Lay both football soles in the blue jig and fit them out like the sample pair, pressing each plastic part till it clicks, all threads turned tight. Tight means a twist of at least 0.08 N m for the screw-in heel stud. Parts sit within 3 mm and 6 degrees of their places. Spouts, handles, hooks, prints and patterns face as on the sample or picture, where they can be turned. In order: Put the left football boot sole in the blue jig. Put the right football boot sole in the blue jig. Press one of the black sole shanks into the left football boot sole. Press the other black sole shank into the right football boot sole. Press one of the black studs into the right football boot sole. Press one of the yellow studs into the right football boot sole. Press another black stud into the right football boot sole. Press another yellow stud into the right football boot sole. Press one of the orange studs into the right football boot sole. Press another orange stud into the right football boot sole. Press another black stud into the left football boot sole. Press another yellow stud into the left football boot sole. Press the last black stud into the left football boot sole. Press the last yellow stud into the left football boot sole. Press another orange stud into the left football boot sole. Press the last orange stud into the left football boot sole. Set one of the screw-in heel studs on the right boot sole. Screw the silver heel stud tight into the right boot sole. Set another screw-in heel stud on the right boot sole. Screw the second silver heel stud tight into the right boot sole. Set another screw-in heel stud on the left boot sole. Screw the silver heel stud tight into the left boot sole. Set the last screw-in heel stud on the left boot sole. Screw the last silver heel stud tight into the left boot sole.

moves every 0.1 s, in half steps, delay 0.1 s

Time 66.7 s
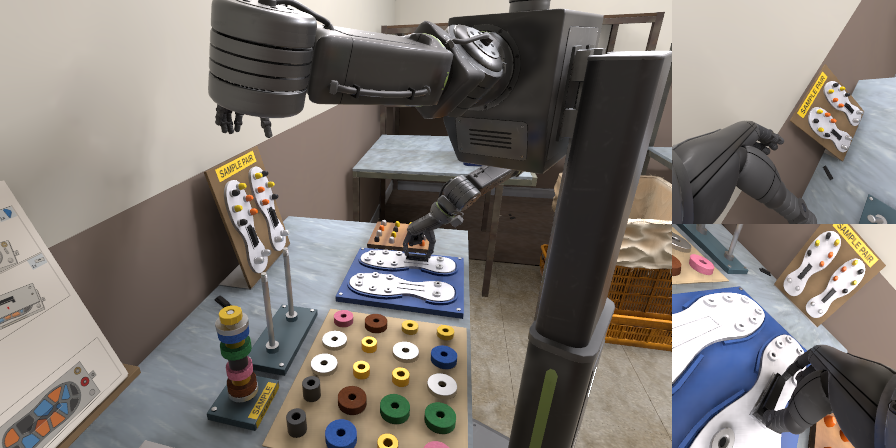C524 R552630497499600500403499525028t513513605i513569606m505538553r492535547l482535543e637564530 L459534444500600500576500435081t513510603i518411604m503410605r489410602l476412586e484501353

R502510499
R503514501
R503514501
R502514499
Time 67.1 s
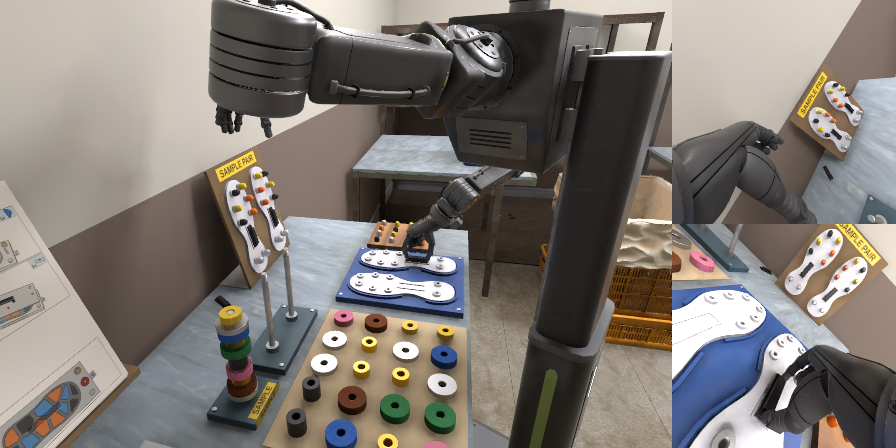C524 R552631497499600500403499525028t513513605i513569606m505538553r492536547l482535543e636564529 L459534444500600500576500435081t513510603i518411604m503410605r489410602l476412586e484501353

R504514498
R504518498
R504520500
hold
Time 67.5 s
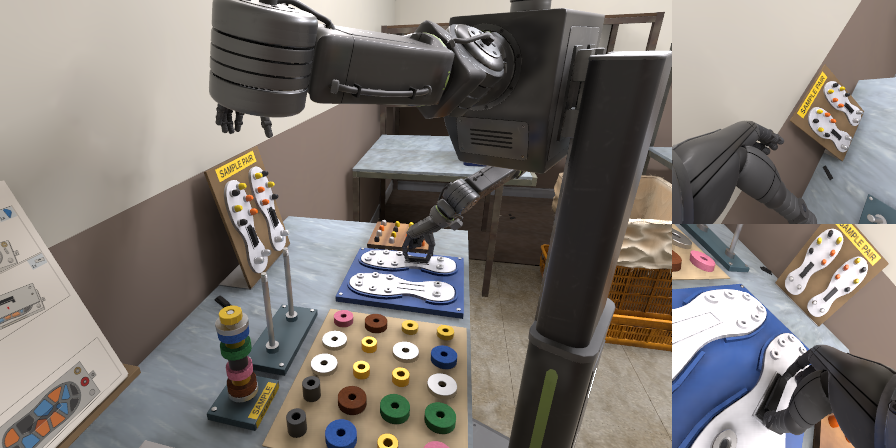C524 R552632497499600500403499525028t512512604i512569605m505538553r492536547l482535543e636564529 L459533444500600500576500435081t513510603i518411604m503410605r489410602l476412586e484501354

R503520501
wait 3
R504512500t502514498i502488499m500500501l500500501
R504506500t501506500i501495500m500499504r499500502
R504502500t501496500i501502500m500499507r500499503l501499504
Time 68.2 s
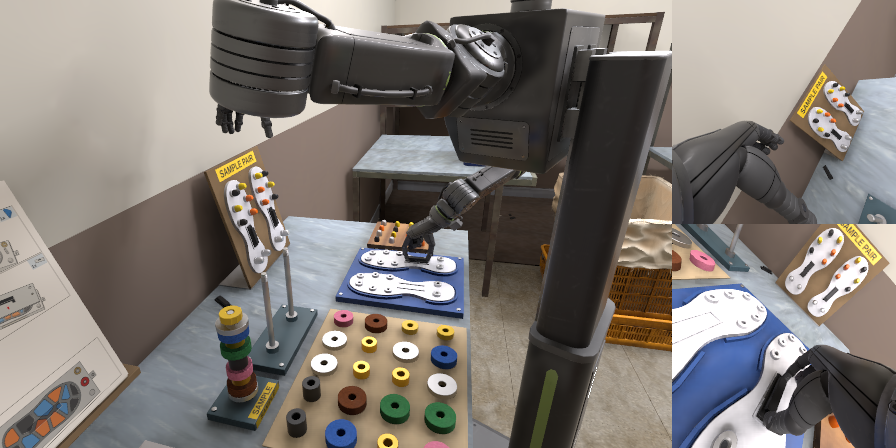C524 R552632497499600500403499525028t512512604i512569605m505537553r492536547l482535543e636565529 L460534443500600500576500435081t513510603i518411604m503410605r489410602l476412586e484501354

R503498501t501493500i501505500m500501506r500498507l501498506
R503496501t501491500i501506500m500500505
R503492501t501491500i501506500m500500504
R504484498r500500502l500500502
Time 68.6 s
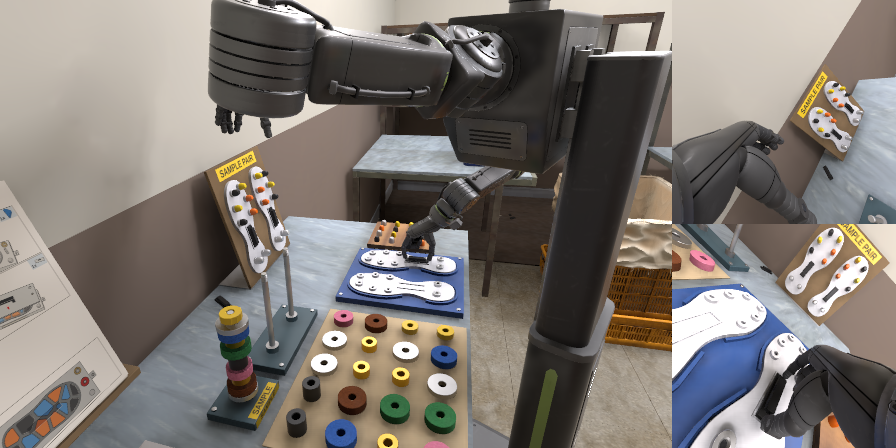C524 R552632497499600500403499525037t512506604i513573605m505537561r492534554l482533549e636565529 L459534444500600500576500435081t513510603i518411604m503410605r489410602l476412586e484501354

R503474501t500504500i500497500m500500501
R497462508498498501500t500512500i500490500
R488452523500492500500t500513500i500487500
R473452547500474500500t500511500i500488500
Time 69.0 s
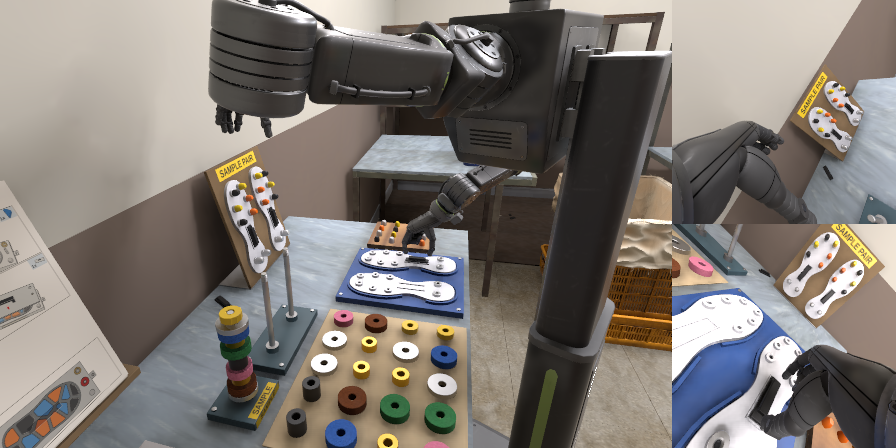C524 R552628497499600499403499525030t513511604i513568605m505537562r492534555l482533550e637563530 L459533444500600500576500435081t513510603i518411604m503410605r489410602l476412586e484501353

R456460574500454500500t500499500i500499500
R444474592499438498500t500504499i500495499m500500499r500500499l500500499
R439484601499430498500t500501500i500496500m500499500r500499500l501500500
R439490605500426500500t500504500i500496500m500500501r500500501l501500500e418410582
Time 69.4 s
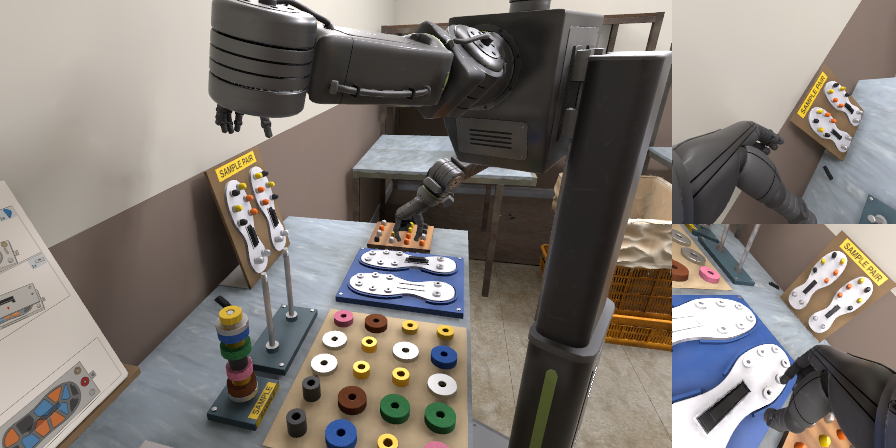C524 R545622508501600499400501500020t513516604i513561605m505537562r492534555l482533550e633555539 L459534444500600500576500435081t513510603i518411604m503410605r489410602l476412586e484501354

R437492606498426501500t500503500m500500501r500500501l500500501e402404576
R438494608499430503500t500502500i500498500l499500500
R438494608501438502500t500507499i500492499m500500498r500500498l500500499
R444492597502454504500t500499500i499500500m500500499r500500499l500500499
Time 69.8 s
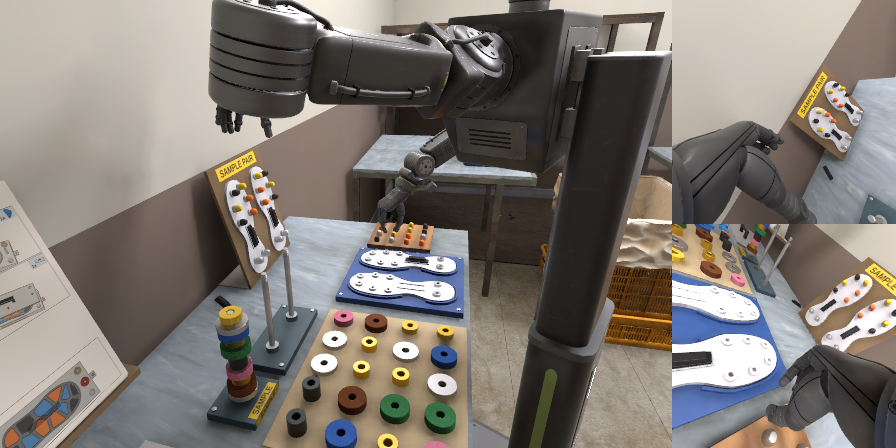C524 R535622524502600499409501460015t513520604i513557605m505536563r492534556l482533550e619542552 L459534444500600500576500435081t513510603i518411604m503410605r489410602l476412586e484501353

R456492574502468504500t500506499i500495499
R473492543t500499501i500504501m500500501r500500501l500500501
hold
hold
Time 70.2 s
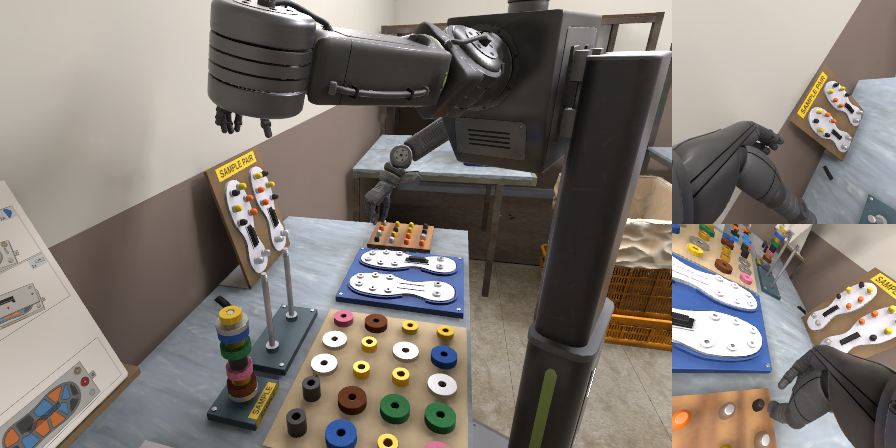C524 R528621536501600500417500445011t513523604i513555605m505536562r492534555l482533550e609538554 L459534444500600500576500435081t513510603i518411604m503410605r489410602l476412586e484501353

hold
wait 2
L502500499
L498504501
L492512506
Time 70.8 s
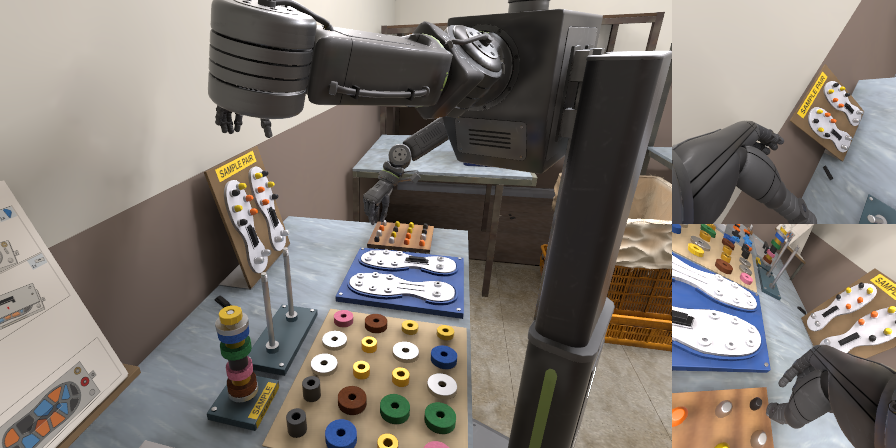C524 R528621536500600500417500444013t513521605i513558606m505536562r492534556l482533550e608538554 L459534444500600500576500435081t513510603i518411604m503410605r489410602l476412586e484501353

R502500499 L482522510502502499500
L473536514502504499500e489512509
L464550518e486516513
L458564518503506501500e484522518
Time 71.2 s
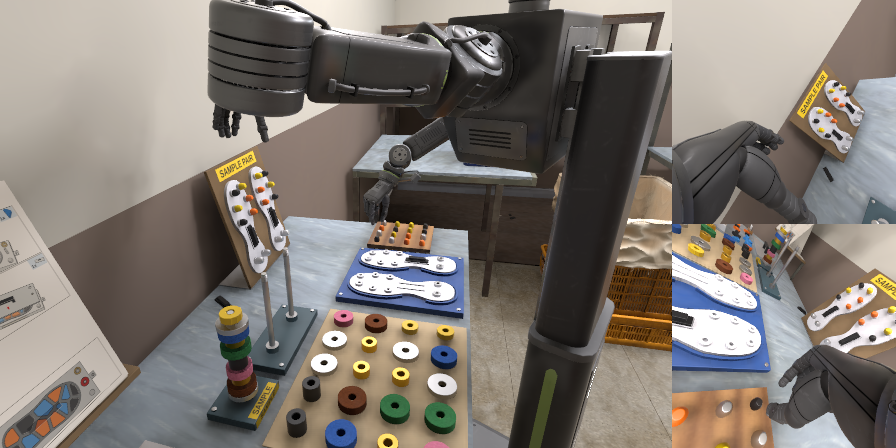C524 R528621536500600500417500444013t513521605i513558606m505536562r492534556l482533550e608538554 L457536445500600500576500435081t513510603i518411604m503410605r489410602l476412586e483501354

L453576518503506501500e482526519
L454588514501508502500e482532519
L454600509501508502500e484534518
Re496494502 L459608505501508502500e488540516
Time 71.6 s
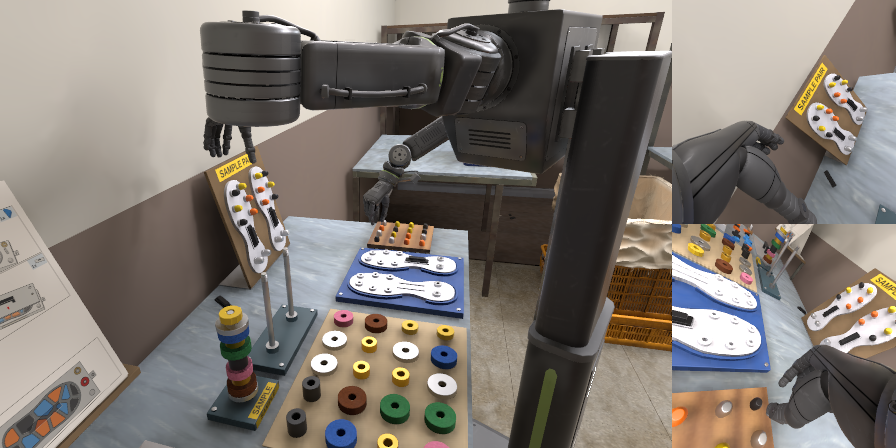C524 R528621536500600500417500444013t513521605i513558606m505536562r492534556l482533550e608538554 L450546448501600501574500432081t513510603i518411604m503410605r489410602l476412586e480505357

L464612498501506502500e491542515
L471610493501506502500e496544511
L477604486498506501500e499544507
L484594483498506501500e499538507
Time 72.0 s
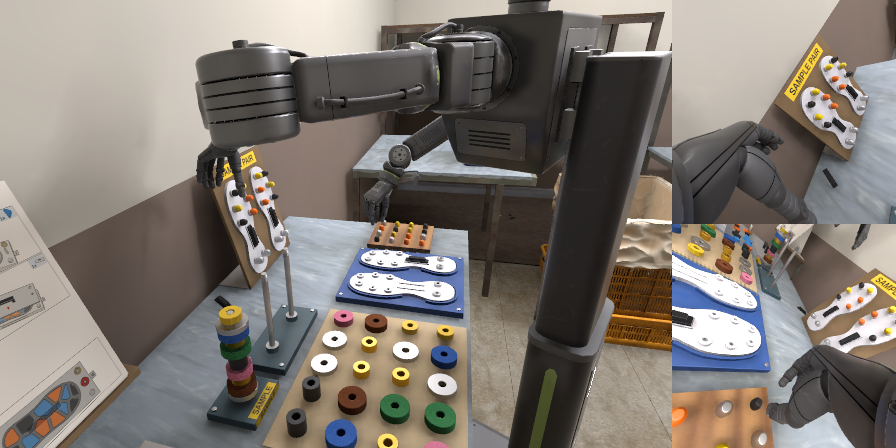C524 R528621536500600500417500444013t513521605i513558606m505536562r492534556l482533550e608537554 L443563449501600501571500429081t513510603i518411604m503410605r489410602l476412586e479511359

L490580482e502534504
L494562485
L498540490501502502500
L499520494
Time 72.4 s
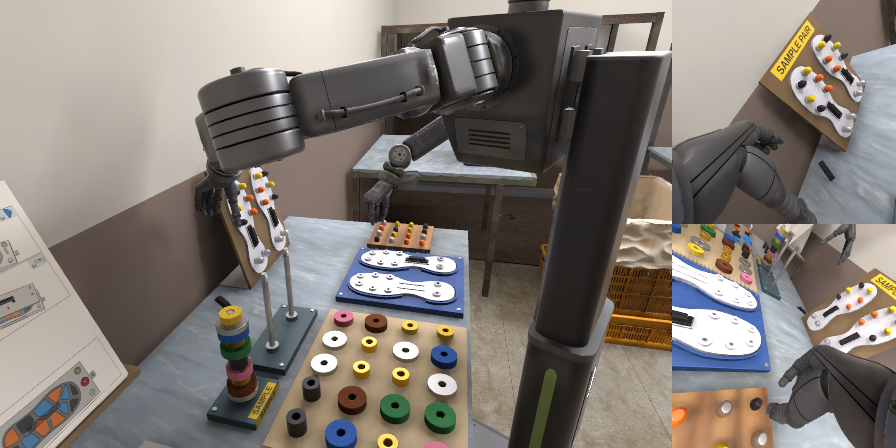C524 R528621536500600500417500444013t513521605i513558606m505536562r492534556l482533550e608537554 L440578447501600500569500427081t513510603i518411604m503410605r489410602l476412586e479517360

L503508497
hold
hold
hold
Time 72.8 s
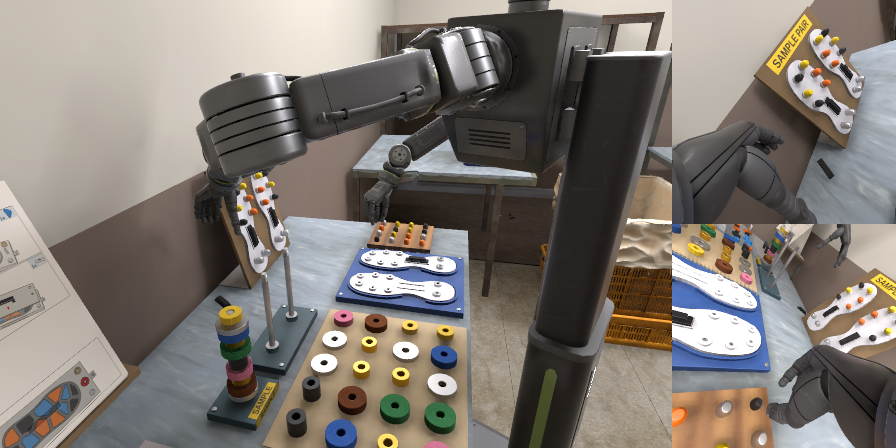C524 R528621536500600500417500444013t513521605i513558606m505536562r492534556l482533550e608537554 L440582446500600501568500427081t513510603i518411604m503410605r489410602l476412586e479518359

Lm500501500
Li498500500m500513500r500507501l500501501
Li497500500m500540488r500532497l501517506
Li496500500m501546471r501553476l505544499
Li497500500m502535461r502546460l506553476
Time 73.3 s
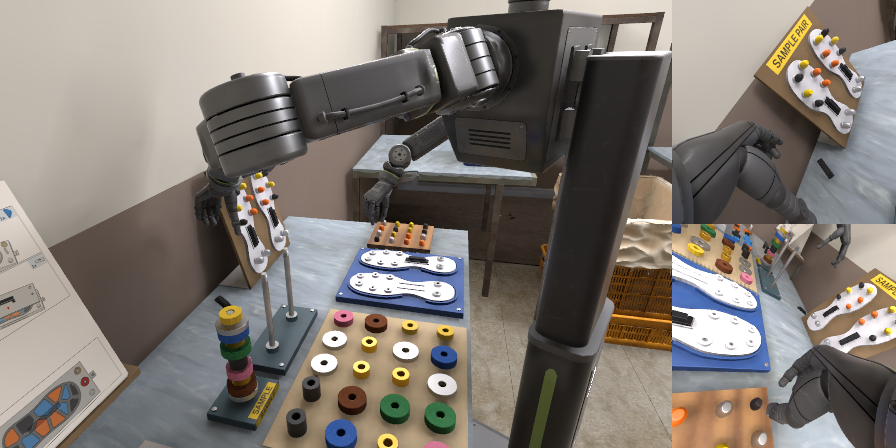C524 R528621536500600500417500444013t513521605i513558606m505536562r492534556l482533550e608537554 L440582446500600501568500427078t513510603i516411604m503428604r489421603l477416588e479518359

Lm502515469r501523459l504535460
Li499500500
Lr500500493l500500485
Lr501500498l501500498
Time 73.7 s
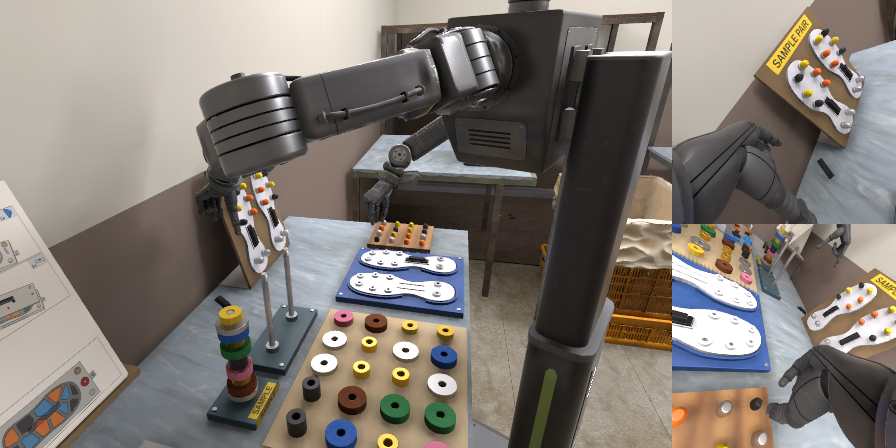C524 R528621536500600500417500444013t513521605i513558606m505536562r492534556l482533550e608537554 L440582446500600501568500427061t513511603i513411604m505463563r491466558l482467553e479518359

L499510503t500495501i500506501r500500498l500500498
L491528510t500489501i500511501
L482556519t500488501i500511501
L473584529t500494500r500500499
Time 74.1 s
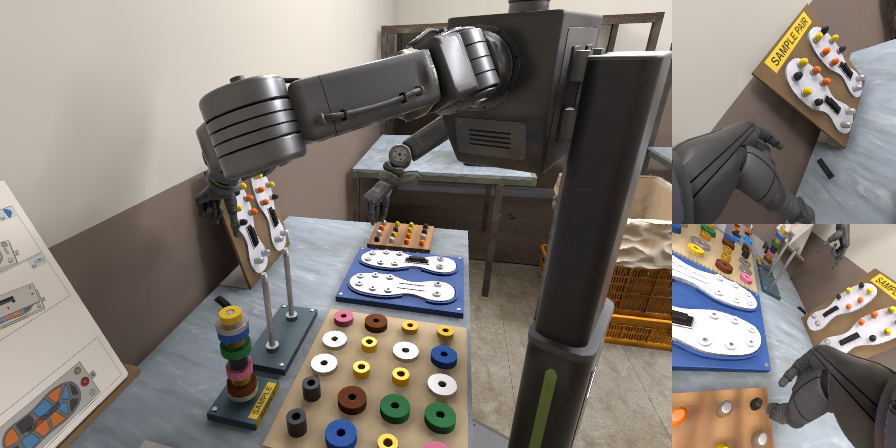C524 R528621536500600500417500444013t513521605i513558606m505536562r492534556l482533550e608537554 L439585447500600501568500427049t513503605i513420605m505463563r491466556l482467551e479518360

L466608537498500501500t500495500i500504500
L459624542498500501500t500495500i500506500m500500499l501500499
L458634544t500484500i500516500m500500497r500500498l501500498
L459640542t500499500i499500500m500501500r500499500l501500500
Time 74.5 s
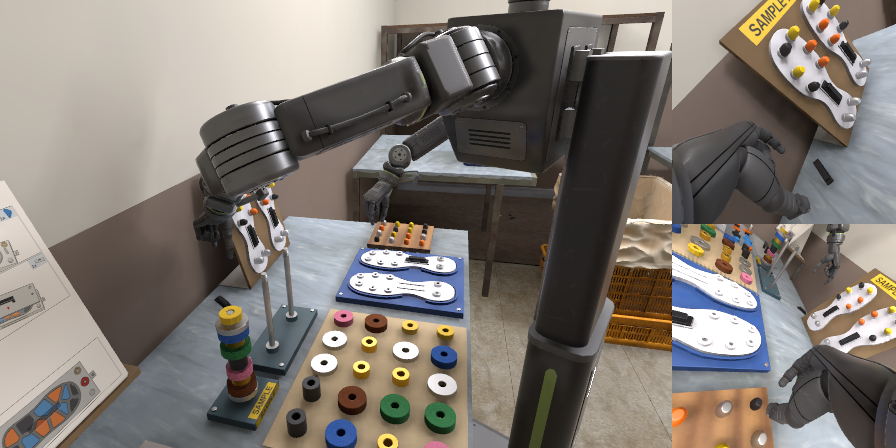C524 R528621536500600500417500444013t513521605i513558606m505536562r492534556l482533550e608537554 L433602453501600500568499427038t513495605i513427605m505463562r491466555l482467550e475526370

L469638538t500503500i500495500m500500501r500500501
L476628530r500500501l500500501
L484608522
L489588516
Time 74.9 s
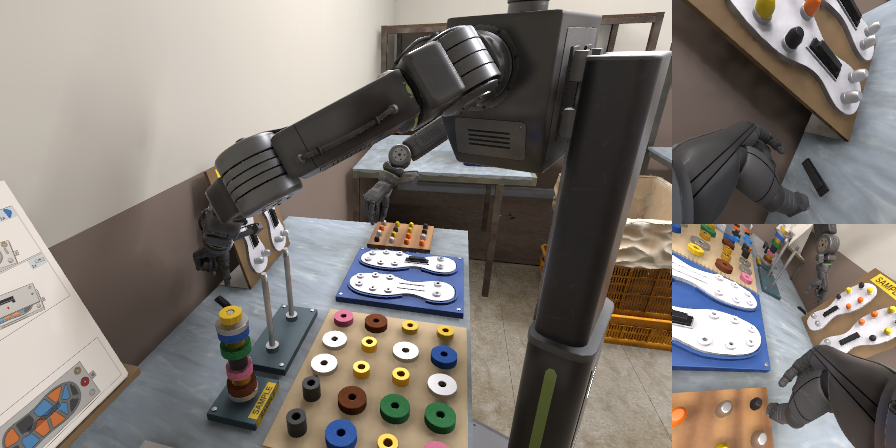C524 R528621536500600500417500444013t513521605i513558606m505536562r492534556l482533550e608537554 L428621458501600500568499427037t513495605i513426606m505463562r492466556l482467550e474538384

L496564511
L498542505
L501524502
hold
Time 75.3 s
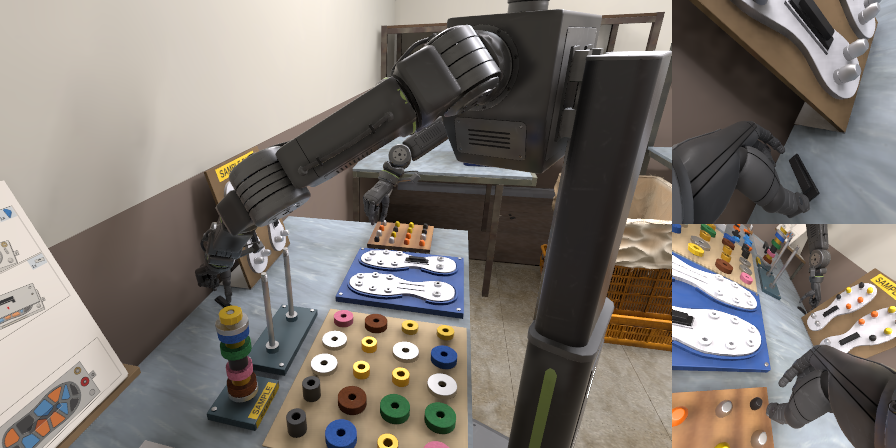C524 R528621536500600500417500444013t513521605i513558606m505536562r492534556l482533550e608537554 L426634460500600500568499427039t513496605i513425605m505463563r492466556l482467550e476545393

hold
hold
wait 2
L501502502
L500508504500498500500
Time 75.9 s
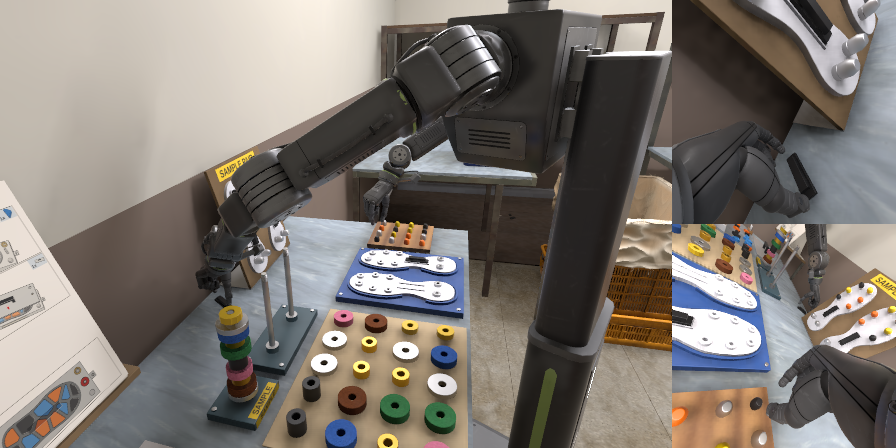C524 R528621536500600500417500444013t513521605i513558606m505536562r492534556l482533550e608537554 L426635460500600500568500427039t513496605i513425605m505463563r492466556l482467550e476546394

L500514504e502506523
L502518504t500498500i500502500e502506523
L503516501t500496500i500504500l500500499
L502512499t500499500i500502500
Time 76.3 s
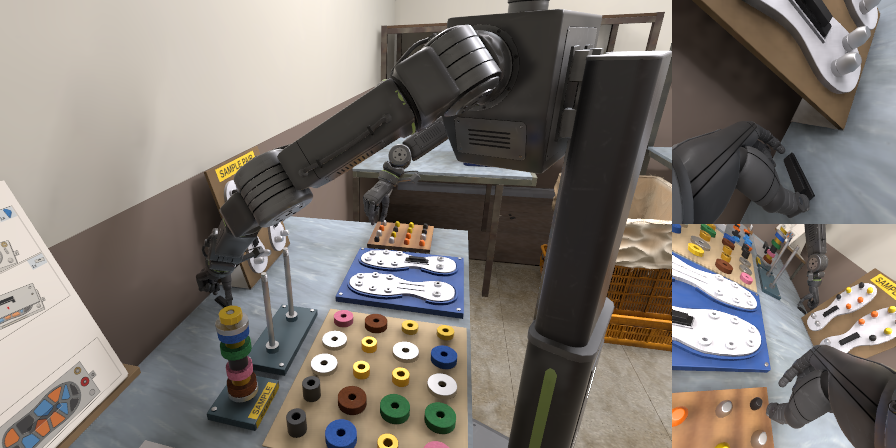C524 R528621536500600500417500444013t513521605i513558606m505536562r492534556l482533550e608537554 L426637461500600500569500427038t513495605i513426605m505463563r492466556l482467550e476547396

L504508498t500497500i500503500
Lt500501500i500499500
Ll500500501
Lt500499500i500502500
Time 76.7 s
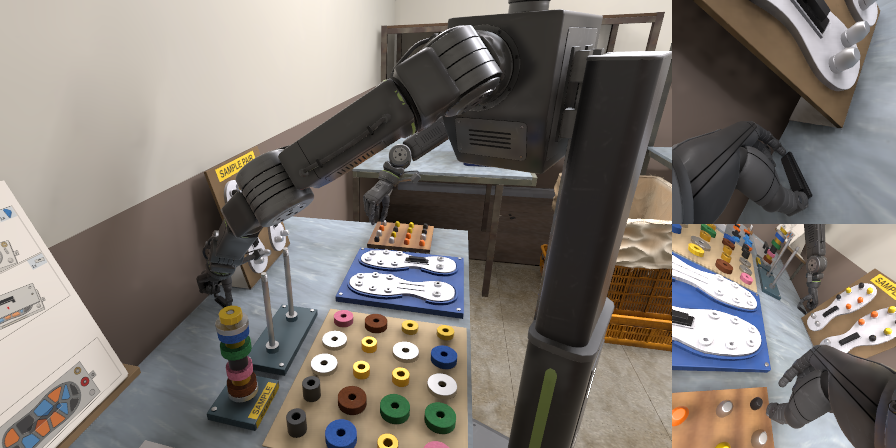C524 R528621536500600500417500444013t513521605i513558606m505536562r492534556l482533550e608537554 L426638461500600500569500427035t513493605i513428605m505463563r492466555l482467550e476548397

Lt500496500i500504500
Li500504500
Lt500495500i499500500
Li500499500
hold
Lt500495500
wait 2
Li500504500l501500499
Lt501492500i501508500m500500498r500500498l501500498
Lm500500497
Lt501491500r500500497l500500498
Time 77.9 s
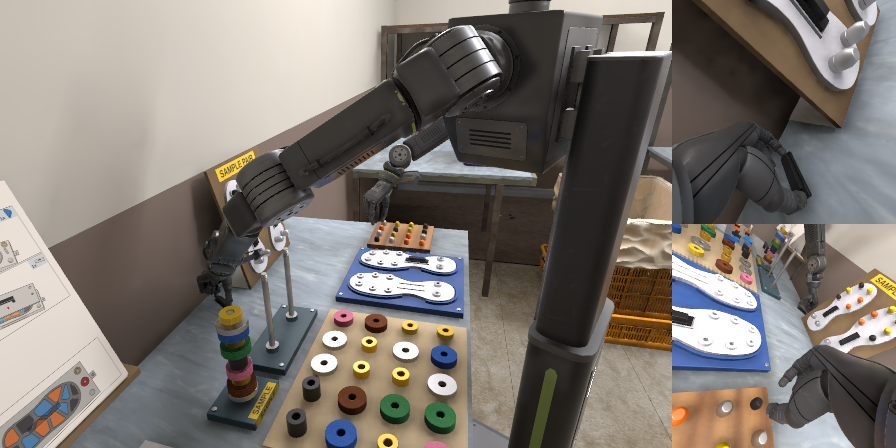C524 R528621536500600500417500444013t513521605i513558606m505536562r492534556l482533550e608537554 L426638461500600499569499427032t512492604i513431606m505463562r492466555l482467549e476548398

Lt501491499i500507499m500500497l500500498
Lt501489499i500508499r500500498
Lt501488499i501510499m500500497r500500498l501499498
Lt501486499i501511499r500500498
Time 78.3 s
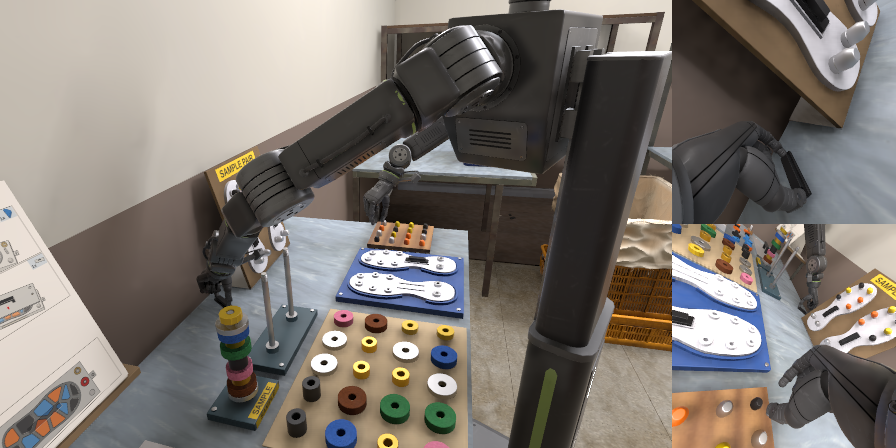C524 R528621536500600500417500444013t513521605i513558606m505536562r492534556l482533550e608537554 L426638461500600500569500427029t513490604i513433605m505463558r492467552l482467547e476548398

Lm500500497r500500498l500499498
Lr500500498l500500498
L504500498m500500498r500499498l500500498
L502494499
L507478495m500499498r500499499l500499499
L512454488
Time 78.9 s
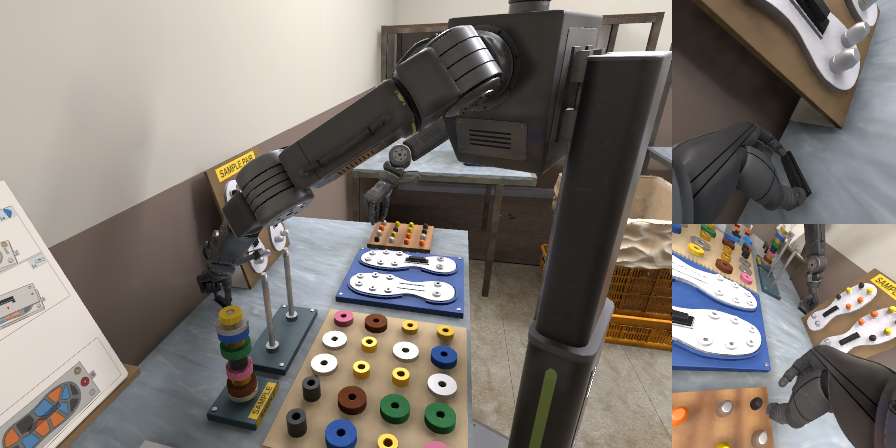C524 R528621536500600500417500444013t513521605i513558606m505536562r492534556l482533550e608537554 L426638461500600500569500427028t513489605i513433605m505463555r492466549l482466544e476548397

L529424481
L549392476r500499499l500499499
L576376480
L605376491
